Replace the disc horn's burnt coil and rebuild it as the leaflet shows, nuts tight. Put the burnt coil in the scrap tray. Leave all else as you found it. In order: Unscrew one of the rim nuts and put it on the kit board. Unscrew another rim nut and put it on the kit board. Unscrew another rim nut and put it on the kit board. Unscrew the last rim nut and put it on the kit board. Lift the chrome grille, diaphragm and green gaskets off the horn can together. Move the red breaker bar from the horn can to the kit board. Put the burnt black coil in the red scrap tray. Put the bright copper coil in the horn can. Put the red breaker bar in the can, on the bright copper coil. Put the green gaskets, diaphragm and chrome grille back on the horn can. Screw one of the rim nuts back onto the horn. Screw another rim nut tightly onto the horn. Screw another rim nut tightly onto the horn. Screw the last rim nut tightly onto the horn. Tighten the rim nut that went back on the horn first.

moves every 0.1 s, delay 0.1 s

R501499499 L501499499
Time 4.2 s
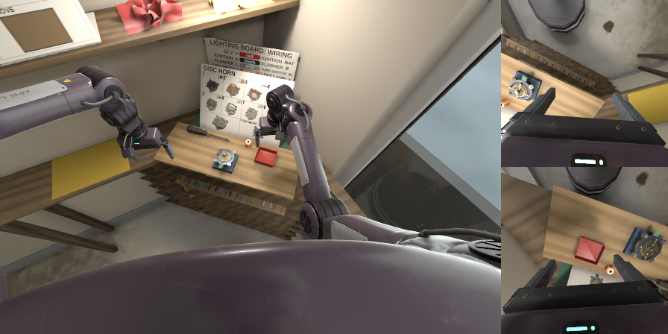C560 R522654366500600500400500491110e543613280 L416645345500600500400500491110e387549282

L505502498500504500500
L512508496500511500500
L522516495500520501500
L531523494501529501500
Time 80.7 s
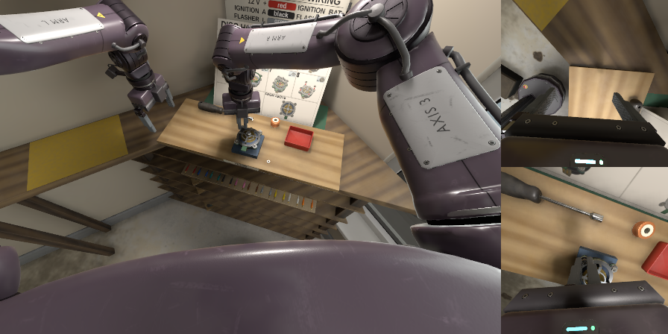C560 R493631368500600500596500528009e542533314 L426622370500600500531500595110e413530299

R501499499500447500500e497504500
R502499499500447500500e497503500
R502499499500447500500e497504500
R501499499500448500500e496504500
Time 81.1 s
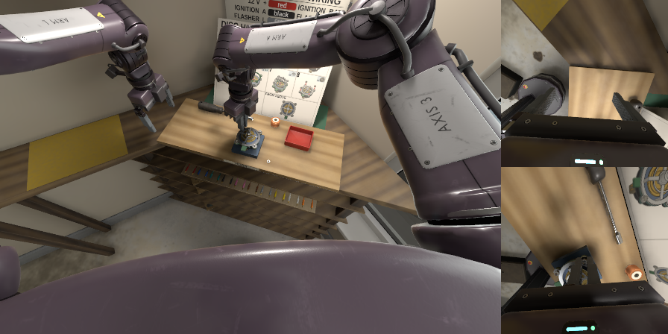C560 R494631368500600500546500589009e542533315 L426622370500600500531500595110e413530299

R501499498500448500500e496504500
R501499498500447500500e496504500
R501499498500447500500e495501499
R501499498501447500500
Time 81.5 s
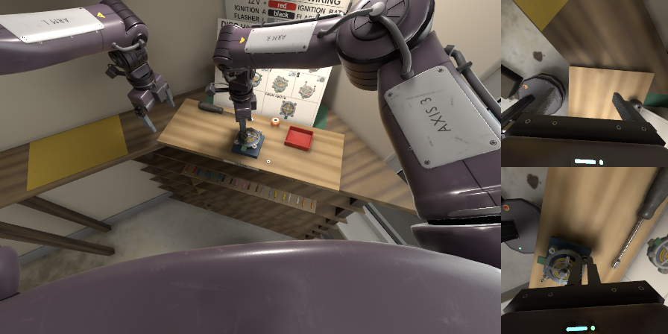C560 R493631368500600500478500598009e542534315 L426622370500600500531500595110e413530299

R501499498501451500510
R501499498500468500506
R501499498500487500500
hold
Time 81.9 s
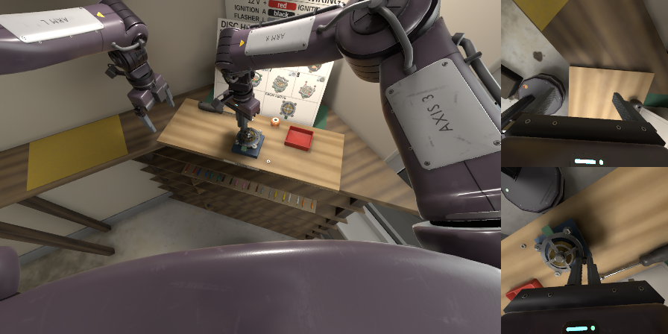C560 R493631368500600500421500561019e541530313 L426622370500600500531500595110e413530299

hold
hold
R502500499
hold
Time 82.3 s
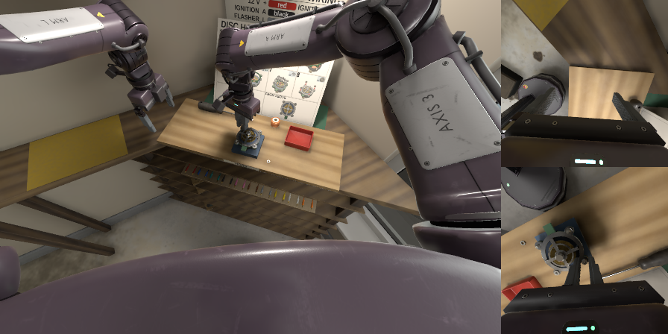C560 R493631368500600500420499561015e541530313 L426622370500600500531500595110e413530299

hold
hold
R501499498500522500500
R501499498500545500500
R502499498500553500500
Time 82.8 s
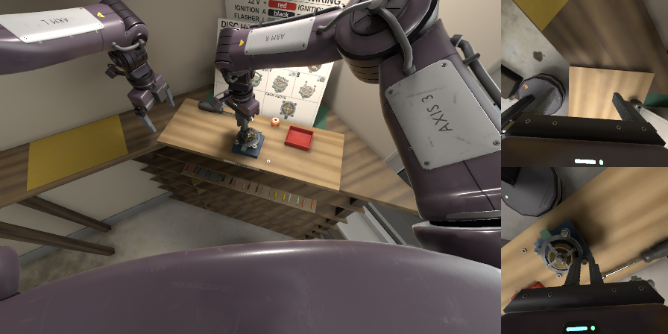C560 R493631368500600501445500583015e542532314 L426622370500600500531500595110e413530299

R502500499500552500500
R502500499500552501500
R501499498500553501500
R501499498500553500500
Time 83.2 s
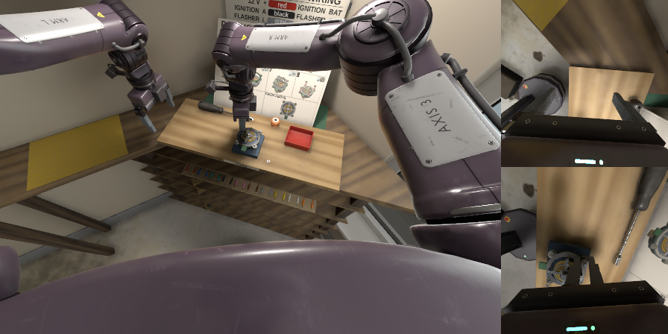C560 R494631368500600501511500599015e543536315 L426622370500600500531500595110e413530299

R502500498500553500500
R502499498500552500500e498511501
R502499498500552500500e496505500
R501499498500552500500e494500499
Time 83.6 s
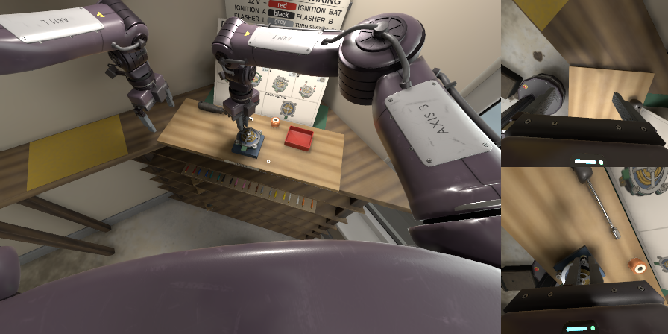C560 R494631368500600500585500553015e545541316 L426623370500600500531500595110e413530298

R501500498500553501500e494502499
R500499499500553501500e494501499
R502499499500553500500
R502499498500552500500e496504500
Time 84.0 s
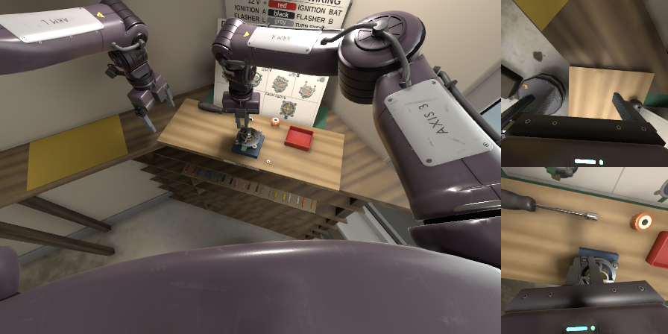C560 R493631368500600500599500485015e544541316 L426622370500600500531500595110e413530299

R502500498500553500500e497501500
R501499498500553500500e494500499
R501499498500552500500e494502499
R501499498500553500500e494501499
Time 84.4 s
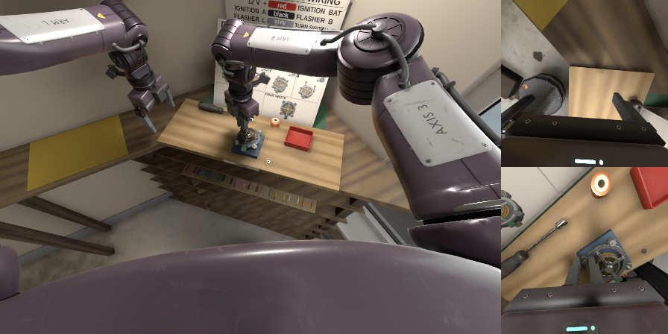C560 R493631368500600501550500413015e544541316 L426623370500600500531500595110e413530299

R502500498500553501500e497504500
R502499498500552501500e497505500
R502500498500553500500e494502499
R501499498500553500500e494502499
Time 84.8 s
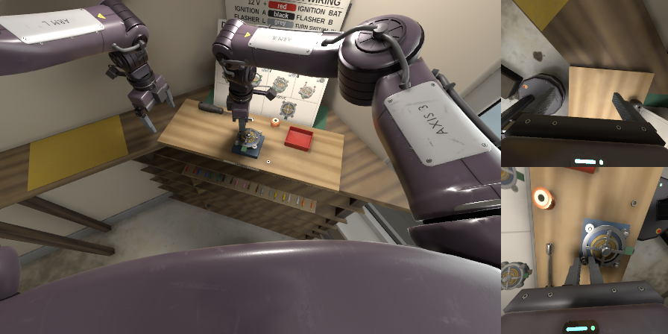C560 R494632368500600500482500402015e545542316 L426623370500600500531500595110e413530299

R501499498500553501500e495501499
R502499498500553501500e494501499
R502499498500549500485
R501499498500531500500
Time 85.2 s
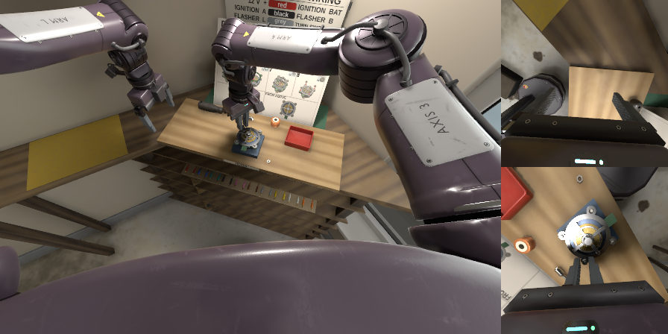C560 R493631368500600501417500444015e545540316 L426622370500600500531500595110e413530299

R502500498500513501500
hold
R502499498500500500500
hold
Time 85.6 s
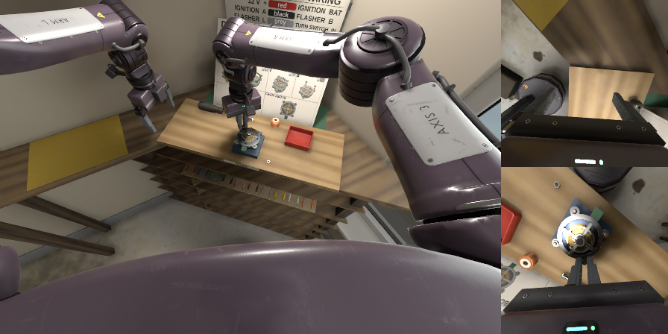C560 R493631368500600501408500462009e545542316 L426623370500600500531500595110e413530299

hold
hold
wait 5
R502499498500478500500e492493498
R502499498500455500500
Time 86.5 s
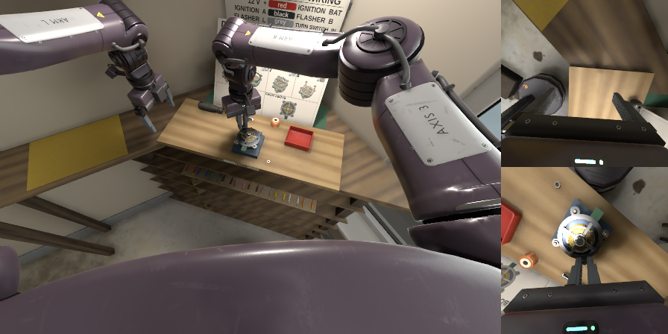C560 R493631368500600500414500450009e545540316 L426622370500600500531500595110e413530298

R502499498500447500500
R502499498500448500500
R502499498500447500500
R502499498500447500500
